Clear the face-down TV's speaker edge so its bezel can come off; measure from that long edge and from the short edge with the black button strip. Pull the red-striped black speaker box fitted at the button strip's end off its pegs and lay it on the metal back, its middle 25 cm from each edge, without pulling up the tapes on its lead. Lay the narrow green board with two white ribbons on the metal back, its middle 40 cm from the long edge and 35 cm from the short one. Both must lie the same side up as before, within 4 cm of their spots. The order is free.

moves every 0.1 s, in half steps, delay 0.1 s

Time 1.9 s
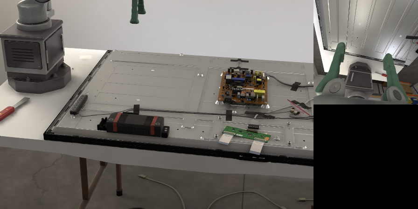C526 R486639698501600500481500402100

hold
R502504488
R503510468500500498500
R506518438500500494500
R506526408498500492496
R510530390498500492500
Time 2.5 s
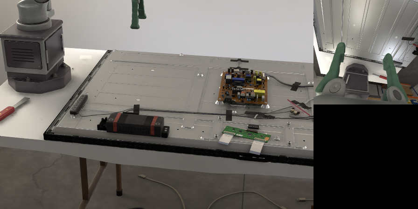C526 R487642688503600500482501402097

R511532381498500492500
R509532378498500490500
R511532375498502490497
R511534375496502490500
R511534375496500490500
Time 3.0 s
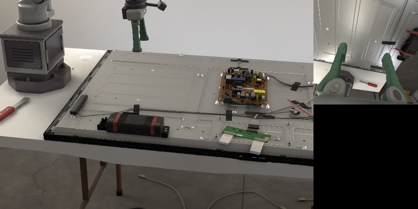C526 R489651655511599499481501402093

R511534375496500490500
R511532375496500490497
R511532375498500488500
R513534375498500488500
R513534379496500490500
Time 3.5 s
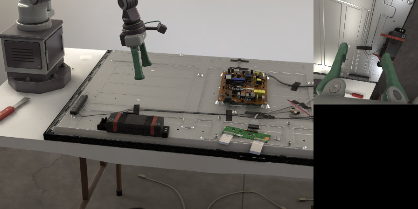C526 R492661621520598497481501402090

R511536385496502490500
R510542400498502492497
R511552422498500494500
R510556446
R509550468
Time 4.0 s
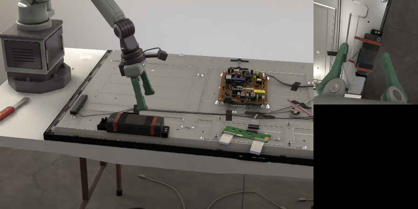C526 R494673594527596495481501402087

R507534484
R504514494
hold
hold
hold
R500516498
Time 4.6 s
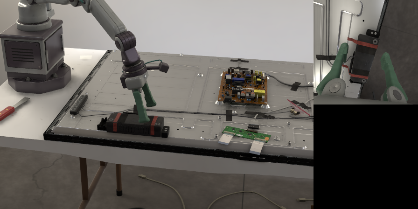C526 R495679591527596495480500402087

R500532496
R500538494
R500538494
R498536496
R498528500
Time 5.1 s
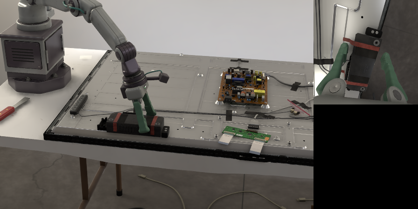C526 R495688590527596495480500402087

R500516500
hold
hold
hold
R500500500500500500460
R500500500500500500460
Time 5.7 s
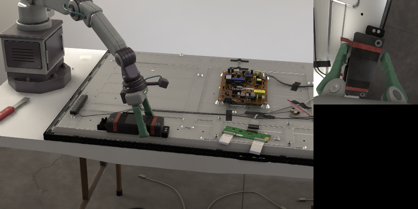C526 R495690590527596495480500402087

R500500500500500500460
R502498498498500500460
R500498496498502500490
R500498496498502500490
R500498496498502500490
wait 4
R500490496
R500482496
R500472496
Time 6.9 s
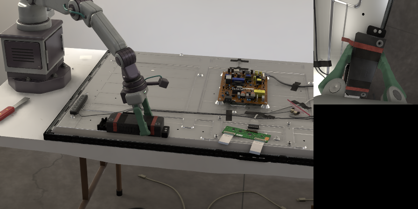C526 R495691591527596495481501402061

R500464496
R500460496
R500452498
R500452498
R500460498
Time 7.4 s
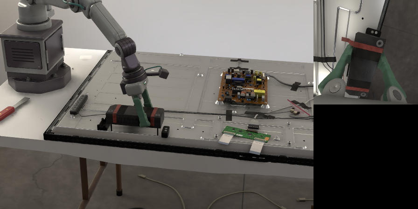C526 R495681590527596495480500402061

R500476500
R500490500
hold
hold
R498498512500488500500
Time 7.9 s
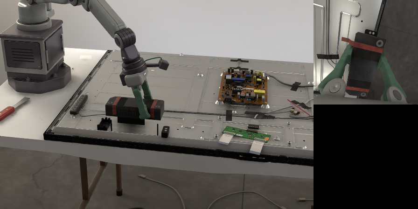C526 R495676590527596494480500402061

R497500524500474500500
R496500538500456500500
R494500552500442500500
R492498562500432500500
R491500566502428502500
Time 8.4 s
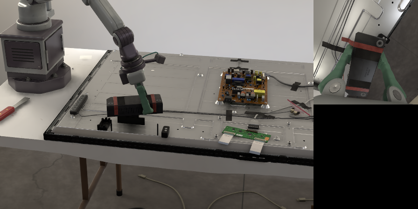C526 R494677602527596506524499403061

R491500566502428502500
R493500564500428500500
R491500564500428500500
R490500562500428500500
R490500562500428500500
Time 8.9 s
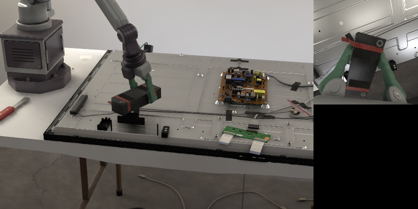C526 R492677618518596521576500435061

R490500562500428500500
R490500562500428500500
R489500563500428500500
R489500563502430502500
R490500560500430502500
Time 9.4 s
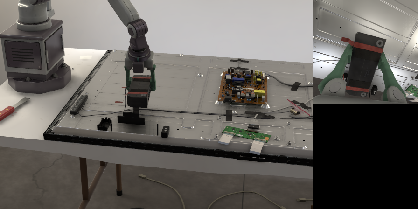C526 R489677637499596528600500504061

R490502560500428500500
R490502556500430500500
R492506544502440500500
R495512532502454500500
R497528522500474500500
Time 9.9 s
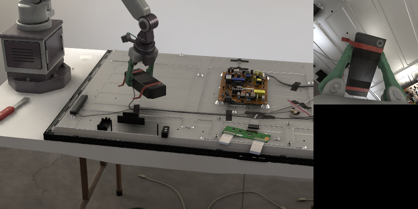C526 R486679650484596523582500557061

R499542514
R500540508500500498500
R502530502
R500522498
R500518498
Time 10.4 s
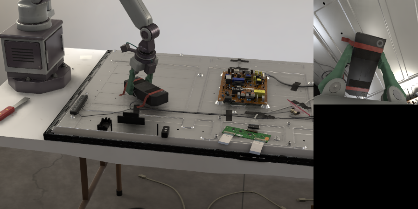C526 R486689653483596522578500563061

R500510498
hold
hold
R500498500500500500500
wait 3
R500500500500500500523
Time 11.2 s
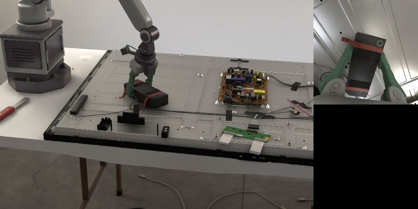C526 R486690652483596520578500563061

hold
hold
hold
hold
R500484500502500500500
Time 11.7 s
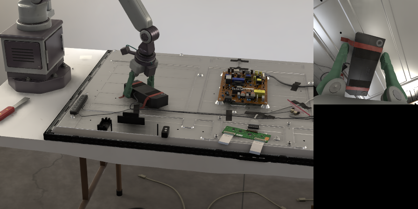C526 R486690652483596520578501563084

R500466500
R500452494500506502500
R498444488498514502493
R497460472494536504500
R494484458490562506488
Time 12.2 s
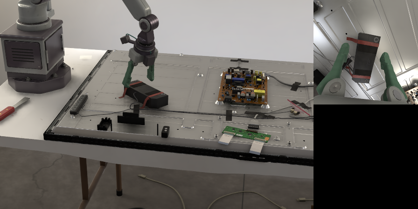C526 R486679650484596521583501556078

R494498446488576508500
R496500442486580511494
R494502440484582511500
R494502440484582509494
R494502440486582509500
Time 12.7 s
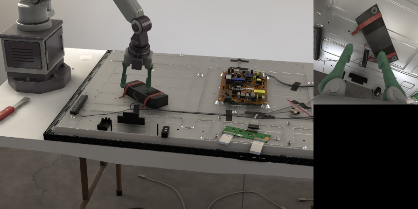C526 R484678635491598519598512485062

R494502440486584511494
R494502440484584511500
R494502440484582511494
R494502438484582509500
R494502438484584509494
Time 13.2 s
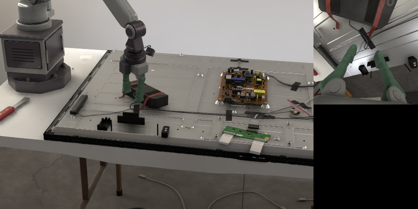C526 R483679618494599511557512419047

R494502440486582509500
R494502442486580509497
R494508452488568508500
R495516466490552506500
R497532480494530504500
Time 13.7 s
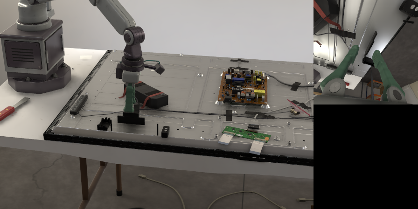C526 R481681603492600504485502401038

R500548490
R500552496498502500500
R500544500498500500497
R500526500
R502510500
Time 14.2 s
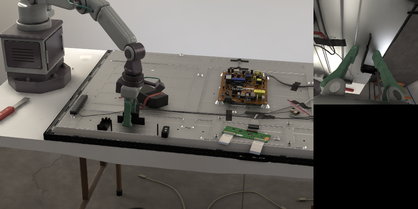C526 R480692602491600503480501402036

hold
hold
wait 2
R500498502502500498489
R500496502502500498465
R498496500
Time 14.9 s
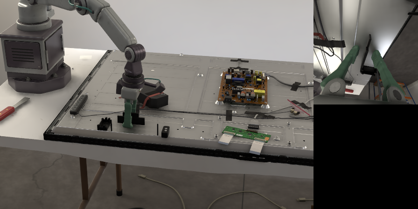C526 R481692602492600503480501402023

hold
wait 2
R498496498
hold
R498494502
R496494506
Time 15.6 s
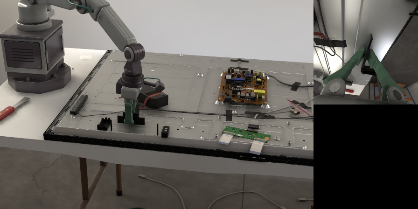C526 R481692602492600503481502402003

R496492510500502502500
R497492514
R495492518
R495492522504502502500
R495494526
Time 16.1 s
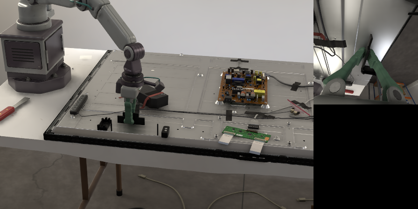C526 R480691602492600500481499402004

R497496530
R497496530
R497496534506504504500
R497496536
R497498536
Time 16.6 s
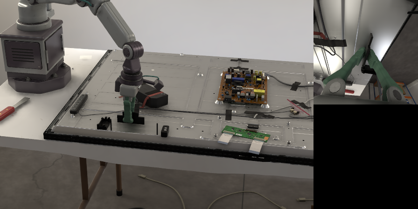C526 R480691604492600500479498402003

R499498536508502502500
R499498534
R501498526
hold
hold
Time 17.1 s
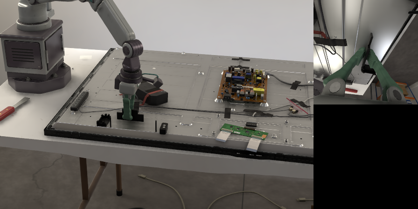C526 R479691608492600502479500402003

R502498510
R502498512502502502500
R501498514
R501498520
R501498526
R499498532504504502500
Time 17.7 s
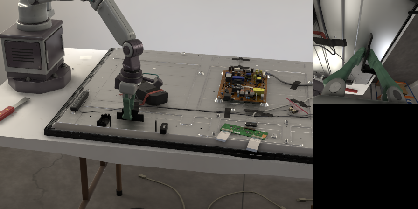C526 R479691608492600501478499402003

R498498540
R498498544506504502500
R498498538
R497498536504504502500
R497498536
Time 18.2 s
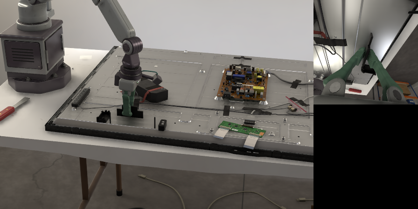C526 R479691615492600502476500403003

R497498534502504502500
R495498534
R495498534502504502500
R495498536
R495498536504504502500
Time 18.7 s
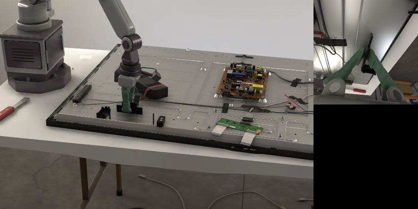C526 R478691621492600502474500404003

R495498536504504502500
R495498536
R496498538504504502500
R494498538
R494498538502504502500
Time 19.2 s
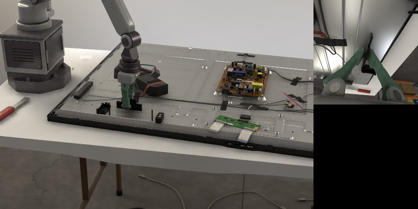C526 R478691628493600503471500404003

R494498538
R494498538504504504500
R494498540
R494498540504504504500
R494498542504504502500
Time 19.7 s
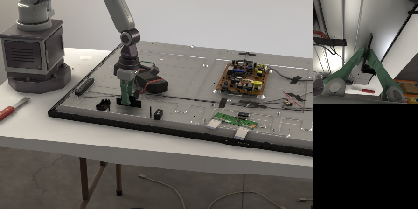C526 R477691633493600502469500405003

R494498540504504502500
R493498536504504502500
R494498540504504504500
R494498542504504504500
R496498542504504502500
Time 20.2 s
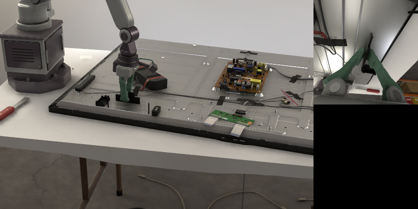C526 R476691640493600503467500406003

R494498540504504502500
R496498540
R498498540502504502500
R498498540502504502500
R496498540504504502500
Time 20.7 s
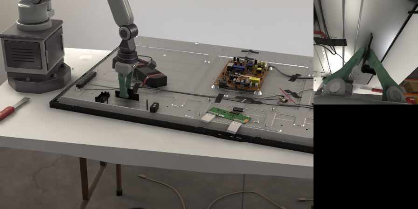C526 R475691647493600503464500407003

R496498540504504502500
R496498540
R498498540502504502500
R498498538
R500498538504504502500
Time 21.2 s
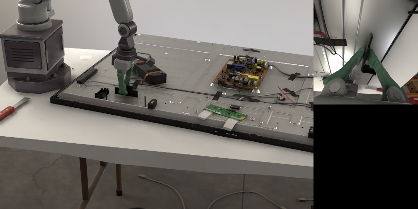C526 R474691654493600503462500408003

R497498534
R497498534
R497498530502502504500
R499498528
R499498524504502502500
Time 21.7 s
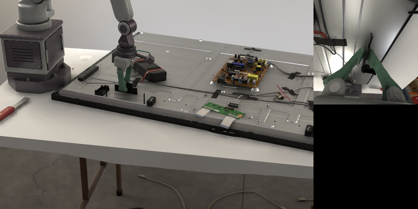C526 R474691659492600504460500408003

hold
R501498514
R500498510
R500498508502502502530
R500498506
hold
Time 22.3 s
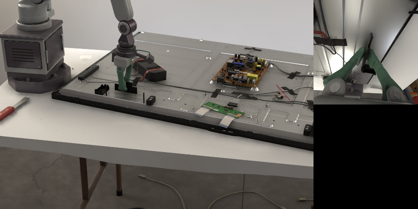C526 R474691661492600505459501409012

hold
hold
hold
hold
R500488498
R502474498
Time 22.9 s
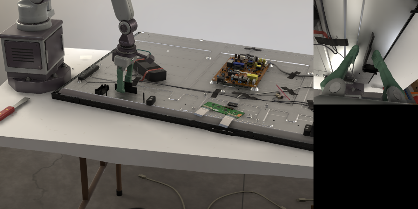C526 R474690661492600505459501409036

R502454496498496498500
R508442488496486498503
R530462459486460497503
R557490430476434493500
R571500417472422495500
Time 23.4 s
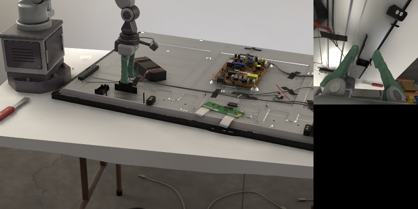C526 R481680652496600493487493401039

R575498417468420497505
R581494417466420497500
R585488419464422499504
R589484422460424502500
R595480426456424504506
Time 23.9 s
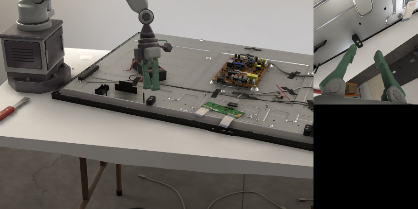C526 R503677630512592464555464425048

R599478430452426504500
R602480436450428506506
R600486448450430508500
R598492460450432510507
R595502472451430514500
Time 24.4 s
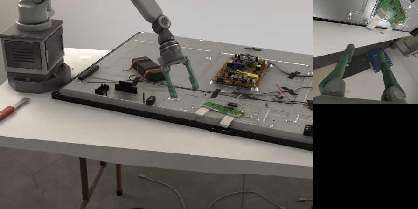C526 R529673615538573443587451496067

R589512484449430516509
R582524499449432518500
R574534509451434520507
R559540516455442520500
R543542520463452518500
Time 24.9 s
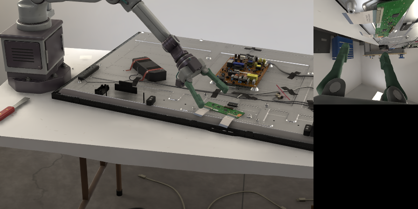C526 R548679614561557444577478560082

R529532517475466513500
R516522511484478509500
R506510506492490504500
R502504502498498500503
hold
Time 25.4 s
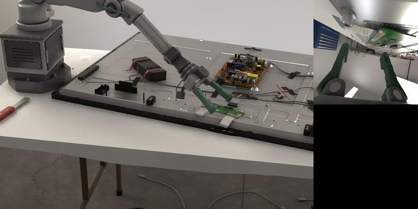C526 R553685618568553449562497579083

hold
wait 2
R500502502
R498506504500498500500
R498510504
R498510504
